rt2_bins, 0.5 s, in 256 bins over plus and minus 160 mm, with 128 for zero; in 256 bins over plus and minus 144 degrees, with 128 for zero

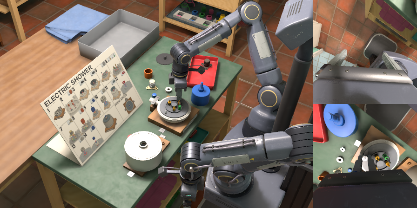R 423 -63 87, 0 0 -100, -59 81 0, 16. L 130 370 113, 0 0 -100, 42 -91 0, 110. Base. Camera -177 1031 1277, 39 -59 -71, -84 -55 0

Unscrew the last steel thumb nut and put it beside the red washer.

0 128 128 128 128 128 144 192 128 128 128 128 128 128 0 128 128 128
